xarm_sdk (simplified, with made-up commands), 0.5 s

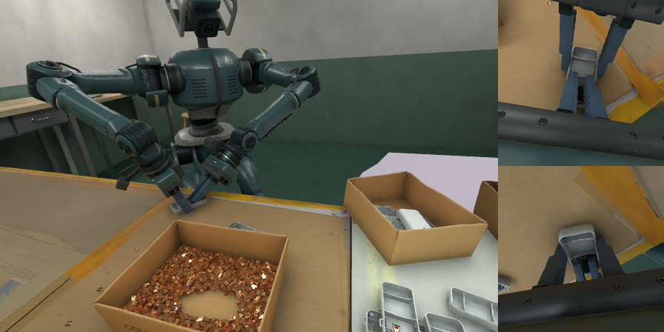R 463 -234 15, -4 33 -94, -99 -14 -1, 40. L 459 -200 21, 15 -80 -58, -99 -14 -6, 10. Camera 1033 -291 362, -83 37 -42, 43 90 -7
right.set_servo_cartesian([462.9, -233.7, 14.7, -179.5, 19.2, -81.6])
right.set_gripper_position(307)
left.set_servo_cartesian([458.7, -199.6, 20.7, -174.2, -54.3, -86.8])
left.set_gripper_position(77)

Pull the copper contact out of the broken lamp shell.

right.set_servo_cartesian([456.0, -236.5, -4.1, -180.0, 18.3, -80.2])
right.set_gripper_position(230)
left.set_servo_cartesian([470.4, -189.9, 10.5, -176.0, -53.3, -84.0])
left.set_gripper_position(94)
